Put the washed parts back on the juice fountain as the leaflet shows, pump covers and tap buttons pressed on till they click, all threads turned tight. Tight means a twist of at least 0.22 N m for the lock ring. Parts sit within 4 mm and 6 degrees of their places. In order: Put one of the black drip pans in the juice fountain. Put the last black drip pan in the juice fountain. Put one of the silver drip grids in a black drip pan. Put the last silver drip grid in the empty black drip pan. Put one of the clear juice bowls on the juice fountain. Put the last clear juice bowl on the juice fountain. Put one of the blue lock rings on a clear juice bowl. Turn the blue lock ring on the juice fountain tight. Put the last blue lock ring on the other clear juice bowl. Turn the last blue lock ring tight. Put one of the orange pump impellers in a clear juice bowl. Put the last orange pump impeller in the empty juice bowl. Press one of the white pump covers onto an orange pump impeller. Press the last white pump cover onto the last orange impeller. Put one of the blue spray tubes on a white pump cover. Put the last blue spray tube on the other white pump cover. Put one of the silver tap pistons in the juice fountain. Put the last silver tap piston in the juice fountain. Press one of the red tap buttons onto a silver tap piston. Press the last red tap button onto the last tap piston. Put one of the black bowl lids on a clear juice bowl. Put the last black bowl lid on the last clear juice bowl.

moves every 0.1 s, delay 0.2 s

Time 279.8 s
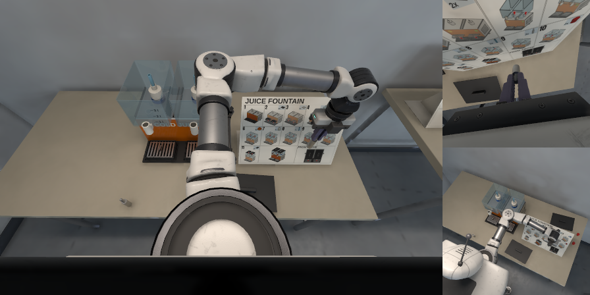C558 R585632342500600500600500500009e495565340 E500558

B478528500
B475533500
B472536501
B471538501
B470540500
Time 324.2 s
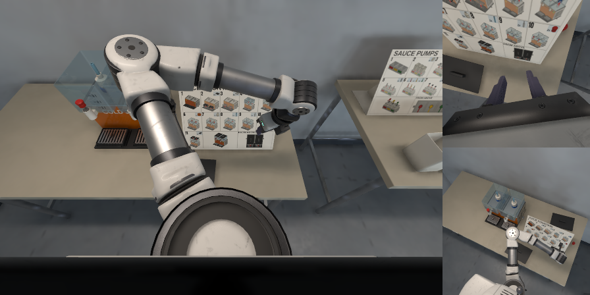C558 R538627348486594531592500540042e457551328 E500558

hold
hold
hold
hold
R510505505500498500500
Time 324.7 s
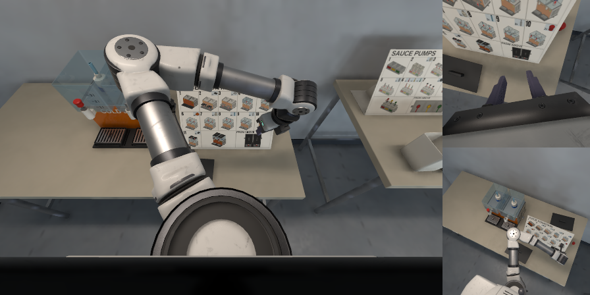C558 R538627348486594531592500540042e458551327 E500558

R521510510500497500500
R531514515500496500500
R537517518500494500500
R540518520500493500500
R540519522500493500500
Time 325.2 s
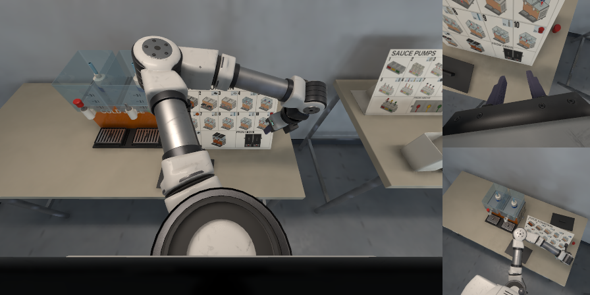C558 R548632353484594530589500545042e467554332 E500558

R536519527501494499500
R532520531501494499500
R526521535501493500500
R520521539500493500500
R512520543500493499500
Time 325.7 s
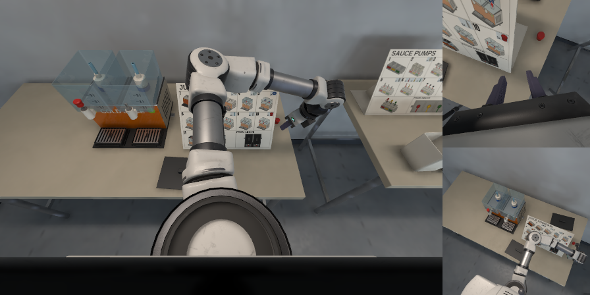C558 R567643368480594528583501556042e491563339 E500558

R506519545501493499500
R503519546501494499500
R501520546501494500500
R500524541501494500500
R500527532501496499500
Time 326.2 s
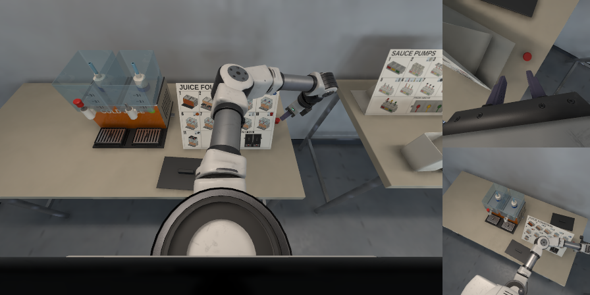C558 R572654391476594525574501567042e506573340 E500558

R500527520501498499500
R499522509
R499513503500500500500
hold
hold
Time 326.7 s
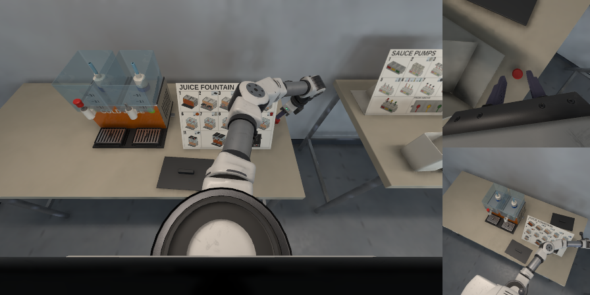C558 R572667403475594524570500571042e517584338 E500558

hold
R500508501
R500517501
R499521501
R499519501
R500518500
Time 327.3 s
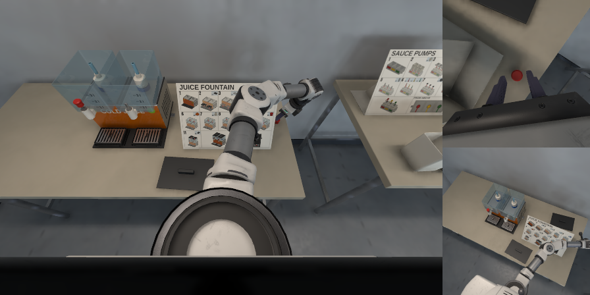C558 R572671403475594524571501571042e519587337 E500558

R500515500
R500509500
hold
hold
R500499500500500500460
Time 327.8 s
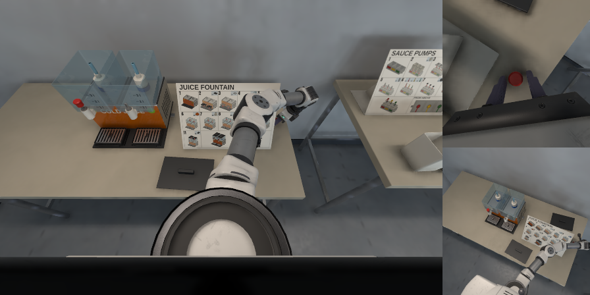C558 R572680403475594524571501571042e521592336 E500558

R500500500500500500460
R500500500500500500460
R500500500500500500462
hold
hold
hold
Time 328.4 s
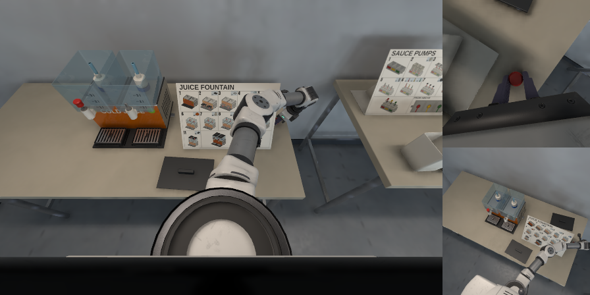C558 R572680403475594524571500571026e521592336 E500558

hold
R500489500
R500478500
R500470500
R500468500
R500471500
R500479500
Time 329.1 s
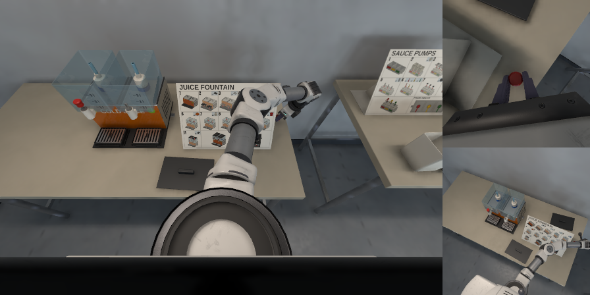C558 R572671403475594524571500571026e519587337 E500558

R500489500
hold
hold
hold
hold
hold
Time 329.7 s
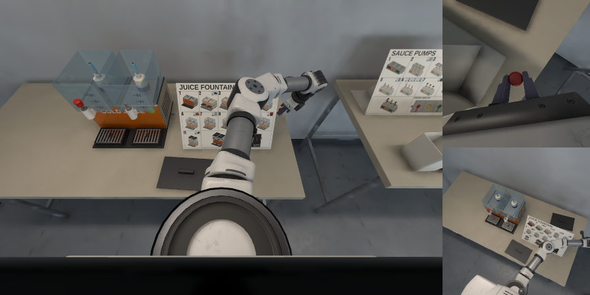C558 R572662403475594524571500571026e516581338 E500558

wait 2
R500486500
R500470500
R500456500e491479502
R500449500
R499446500
R499445500
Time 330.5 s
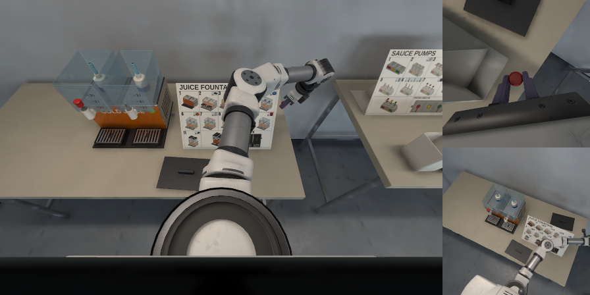C558 R572648403475594524571500571026e514576339 E500558

R500445499
R498445499
R491447499500501500500
R482450497
R469459495500502500500
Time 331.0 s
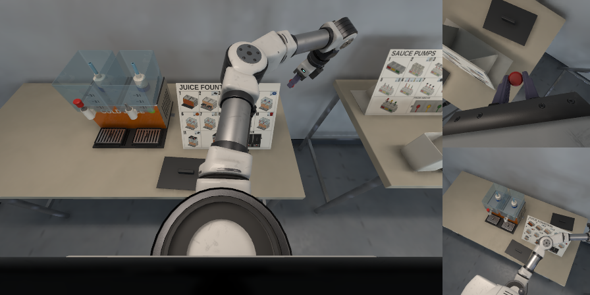C558 R571618403476594524571500571026e511560338 E500558

R459469493500504500500
R452481491500505500500
R448490491499505501500
R446496491499504501500
R446498490499504500500
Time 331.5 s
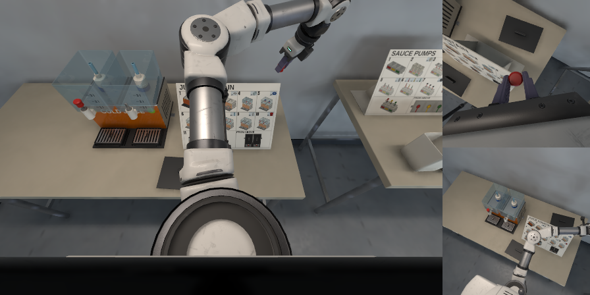C558 R551600400478594527575499566026e491547336 E500558

R446497490500505500500e448498482
R446497491500505500500
R447498491499505500500
R447497490499505500500
R446497490500504500500
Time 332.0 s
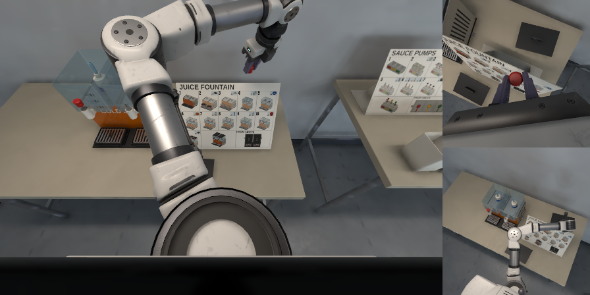C558 R521598394480594528581500558026e462544327 E500558

R446497490500504500500
R447498491499505500500
R447498491499505501500
R446497490500505501500
R446497490500505500500
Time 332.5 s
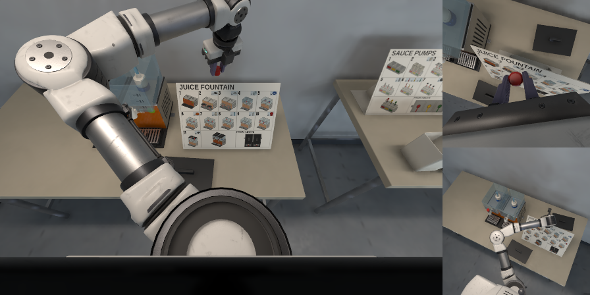C558 R491596389483594529586500551026e439544310 E500558

R446497490500504500500
R446498491500504500500
R447497491500505500500
R447497490500505501500
R446497490500505501500
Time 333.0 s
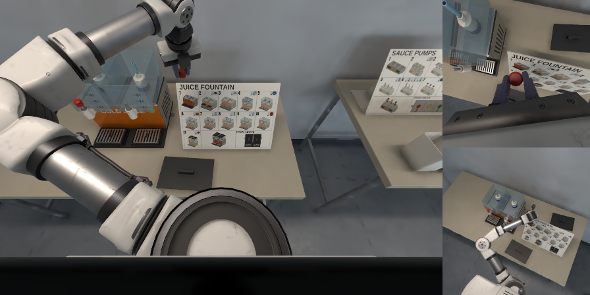C558 R462595383486594531591500542026e423546291 E500558

R446497491500505500500
R446497491499504500500e488512475
R447498490499504500500
R447502490500505501500
R450507491500505501500
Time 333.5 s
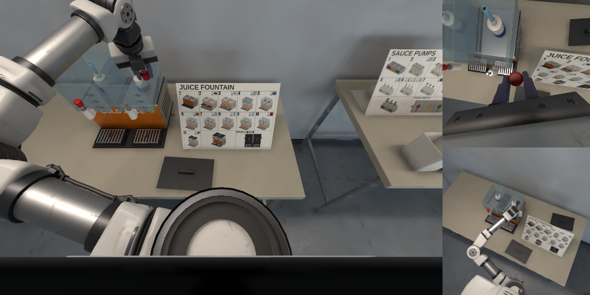C558 R432593378488594532594500534026e415552275 E500558

R459515492500503500500
R470523495500502500500
R480528497500502501500
R489530498
R495529499
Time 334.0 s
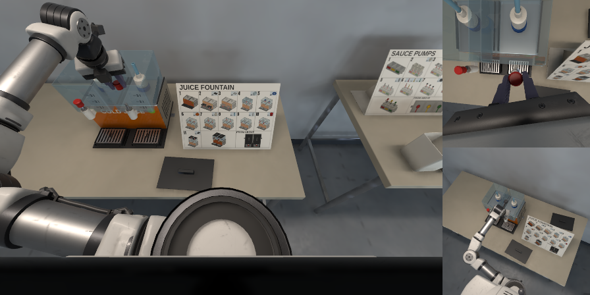C558 R410601373490594533596500527026e411559266 E500558

R498525499
R500515500
hold
hold
hold
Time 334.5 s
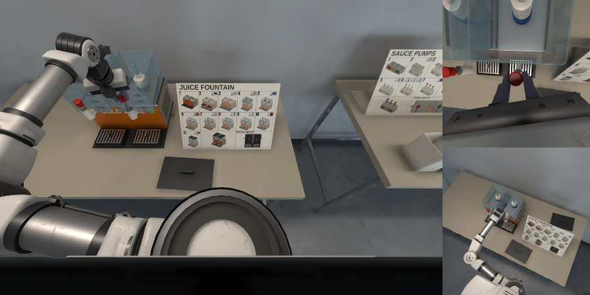C558 R408613373490594533596501527026e410566264 E500558

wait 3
R499499500
hold
R500500500
hold
R500501500
R500507499501501499500
R500512499
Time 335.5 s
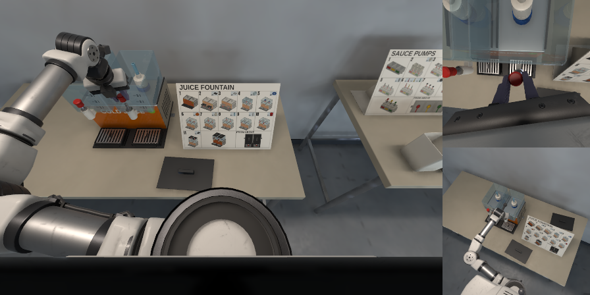C558 R408613373490594533596501527026e410566264 E500558

R500511499
R500509499
R500509500
R500510500
R500506500
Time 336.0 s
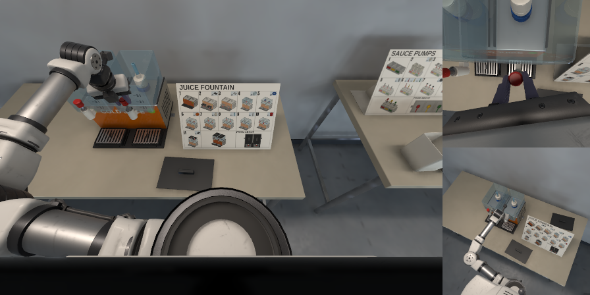C558 R407618373491594534597500526026e410568263 E500558

hold
hold
hold
R500506500
R500509501
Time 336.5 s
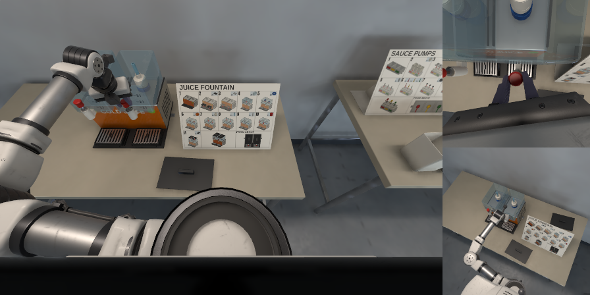C558 R408620373491593534597500526026e410569263 E500558

R500512501
R499515501
hold
R499513500
R500505499
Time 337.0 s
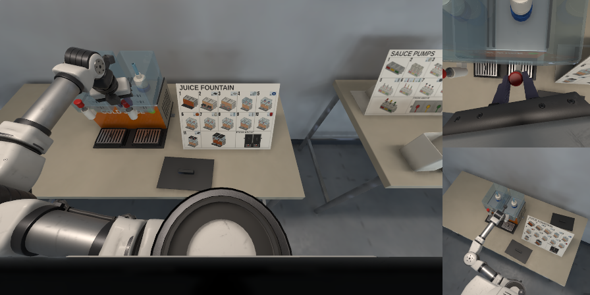C558 R407620374491593535597500526026e409570264 E500558

R500496498
R500495498
R500495499
hold
hold
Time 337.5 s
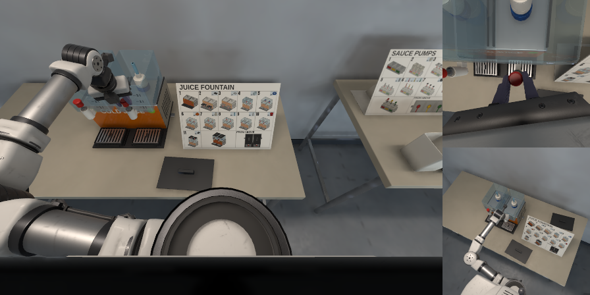C558 R408619373491594534597500526026e410569263 E500558

R500502499
R500504499500500500516
R500504499
hold
R500500499499500500500
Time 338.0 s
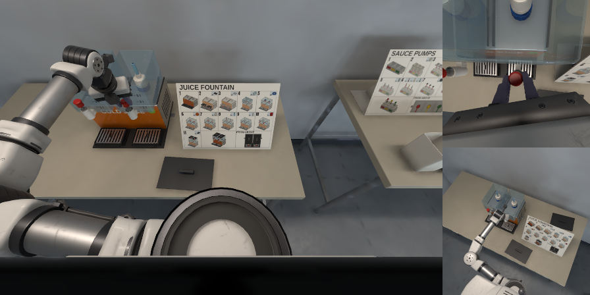C558 R408620373491593534597500526026e410569263 E500558

hold
hold
hold
hold
R500487500
R501475499500499500492
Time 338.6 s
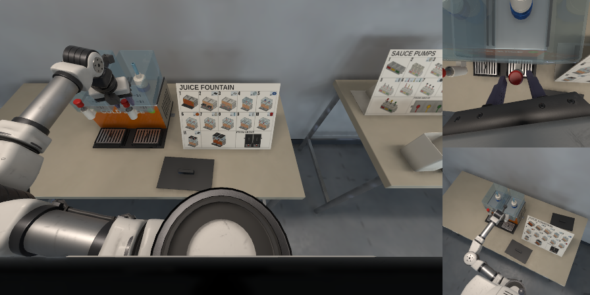C558 R408620373491594534597500526042e410569263 E500558

R508476493499494499500
R516486485497489499500
R524505479495483498500
R529524474494479497500e499502494
R531532472494478497500e499507496
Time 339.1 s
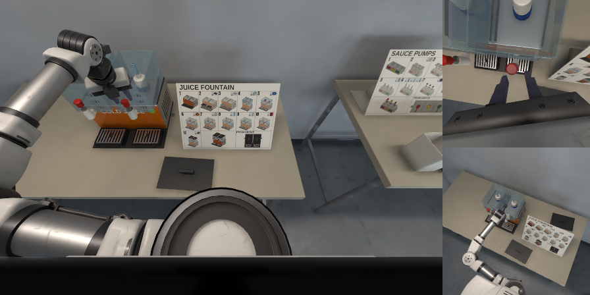C558 R412611368488595530593500537034e410563262 E500558

R532532472495478496500e499508497
R532532471495478496500e499508498
R532532471495477495500e499510499
R532532472495477495500e499513500
R533532473496478495500e499517500
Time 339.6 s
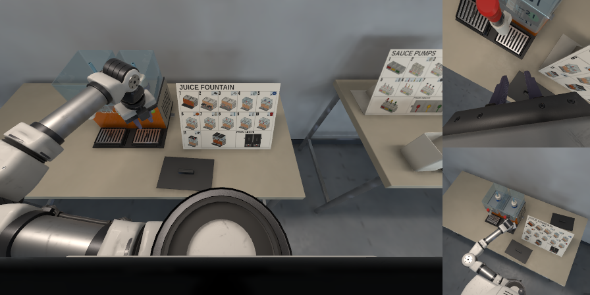C558 R430628353485598514570500572034e410565259 E500558

R534532472497478494500
R533531472497477494500
R533531473498477494500
R533532474498478493500
R529534478499481494500
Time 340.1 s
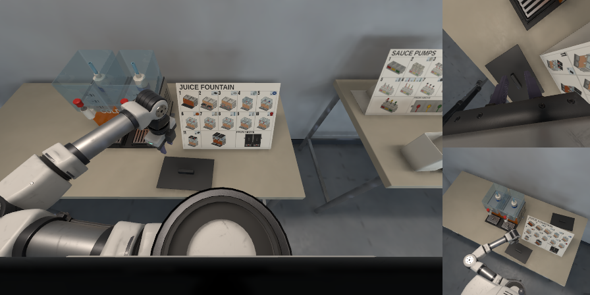C558 R448645338492600503533500594034e409574258 E500558

R523535482499485496500e503528495
R513531489499491497500e503524495
R505525496
R501514499
hold
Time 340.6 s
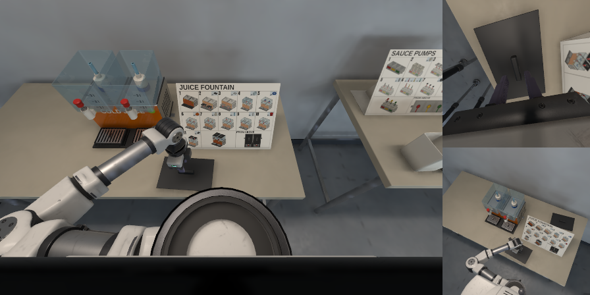C558 R460663328500600500506500600034e410588255 E500558

R500500500
hold
R500501500
R500508501500499500500
R500516501
R500520501
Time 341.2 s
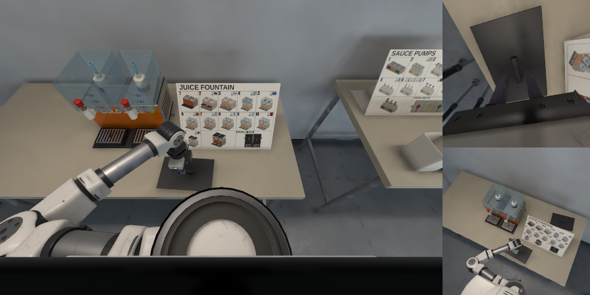C558 R460666328500600500507500600034e410590255 E500558

R501520500
R500518500
R500515500e502510499
R500508500
R500502500
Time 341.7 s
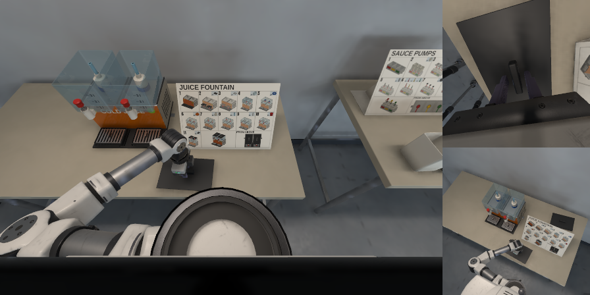C558 R460676329500600500506500600034e411595256 E500558

hold
R500500500500500500466
R500500500
hold
hold
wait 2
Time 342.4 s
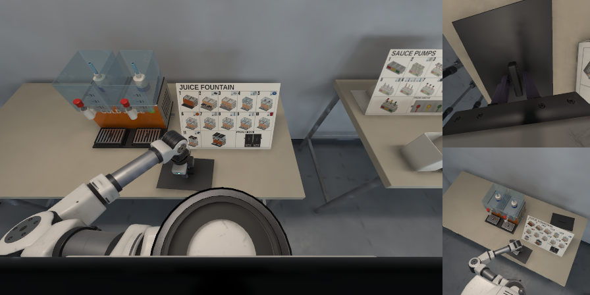C558 R461678329500600500506500600022e412596256 E500558

hold
hold
R500487500
R500472500
R500460500
R500453500e496480497
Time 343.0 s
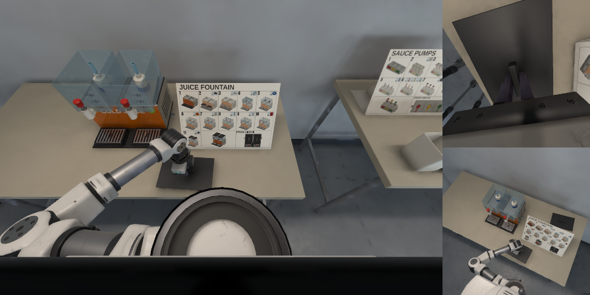C558 R461674329500600500506500600015e412595256 E500558

R498449501500497500500
R497449503500494500500
R495450506500490500500
R492451509500485500500
R489453512500479500500
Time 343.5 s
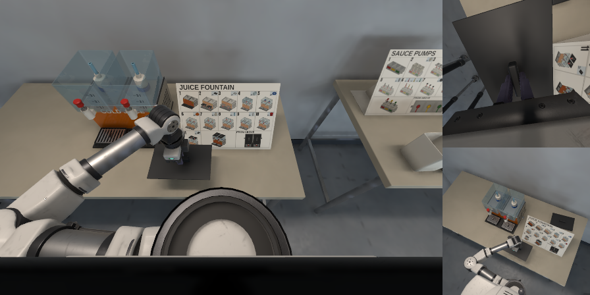C558 R460647330500600500499500600015e409583255 E500558

R486454515500475500500
R485455516500473500500e501481508
R485456516500472500500
R485456516500472500500
R485456516500472500500
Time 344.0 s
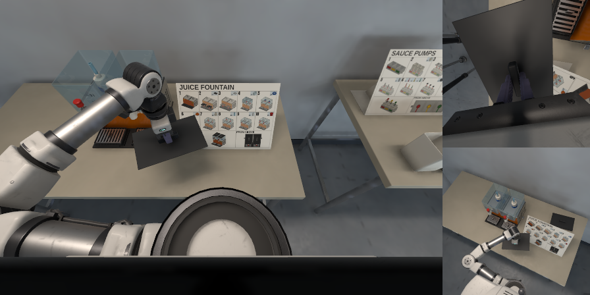C558 R453621337500600500457500590015e409570258 E500558

R486456516500473500500
R485457516500473500500
R483460518500472500500
R482465519500472500500
R480474522500474501500
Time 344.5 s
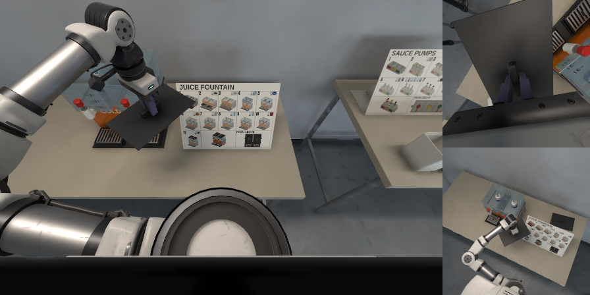C558 R444597346501600500417501555015e411556263 E500558

R479484523500477501500
R481492520501482500500
R486497515501488500500
R492499508500494501500
R498500502
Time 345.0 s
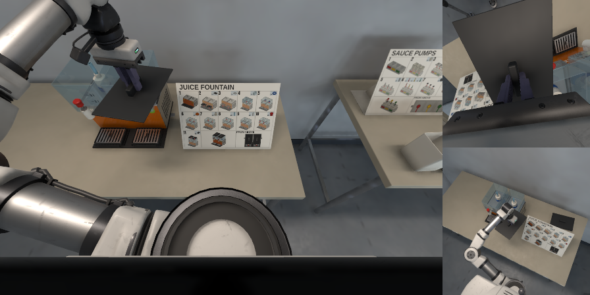C558 R434587357501600500401501516015e415547270 E500558

hold
hold
hold
hold
B503502500
B511506500
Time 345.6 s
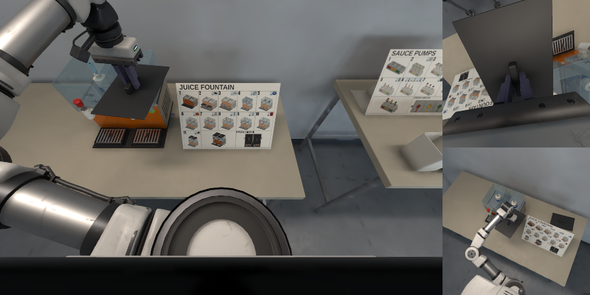C558 R433587358500600500401500513015e416547272 E500558

B524511500
B536517500
B545522500
B551525499
B554526499
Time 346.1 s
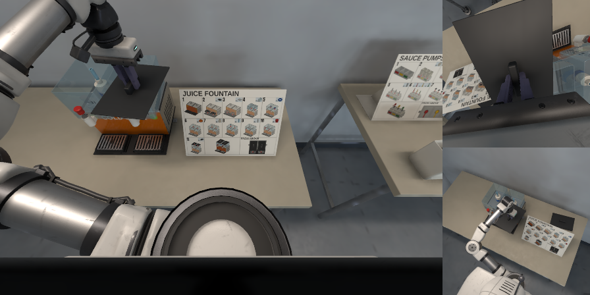C558 R433587358500600500401500513015e417547269 E500558

B555527499
B552526500
B547523500
B538518500
B528513500
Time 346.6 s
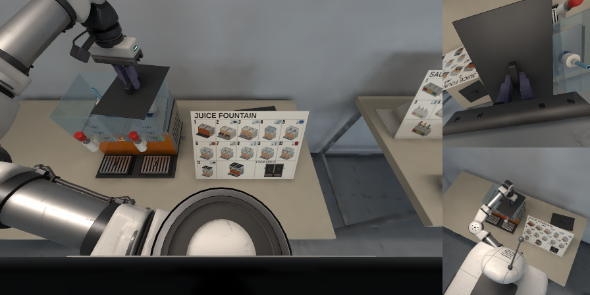C558 R433587358500600499401500513015e417547269 E500558

B516508500
hold
hold
hold
hold
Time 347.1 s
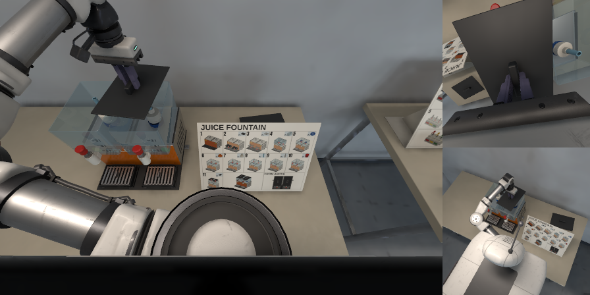C558 R433587358500600499401500513015e416547272 E500558

hold
hold
hold
hold
hold
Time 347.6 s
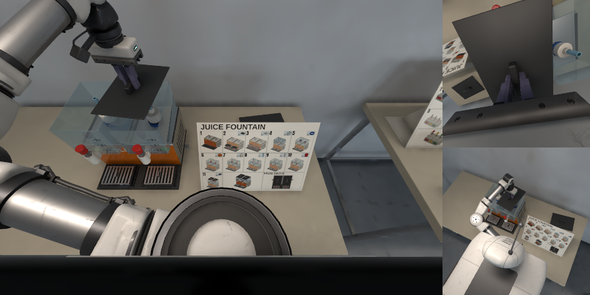C558 R433587358500600500401500513015e416547272 E500558

R499505499500494500500
R499511499500488500500
R499517499500490499500
R500518500500495499500
R500511500500498500500
hold
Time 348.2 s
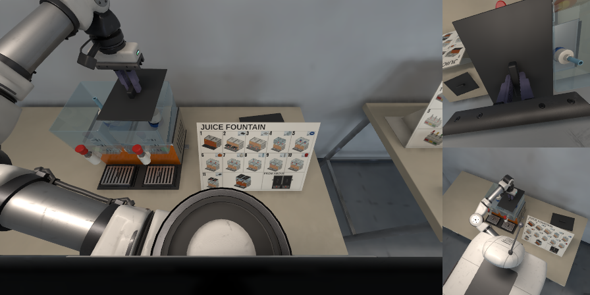C558 R432592358501600500400501501015e415548271 E500558

hold
hold
hold
R500502497498500504500
R499505495496500507500
R500506497497500505500
